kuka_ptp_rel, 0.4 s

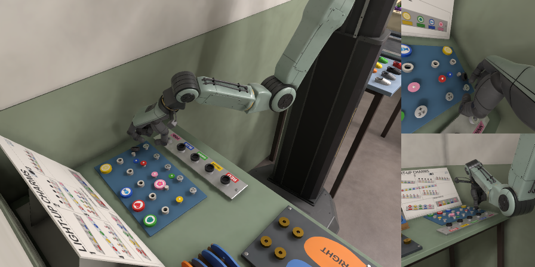R joints 26 17 97 -23 -85 33, 579 -315 860, -4 -2 -100, 45 -89 0, 19, tips 22 30 129, 23 83 131, 8 53 89, -13 48 80. Torso joints 649. Camera 1038 282 1535, -58 -48 -65, -65 76 1

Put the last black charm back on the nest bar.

PTP_REL {A1 1.41, A2 4.98, A3 -9.14, A4 -0.64, A5 2.90, A6 6.77}
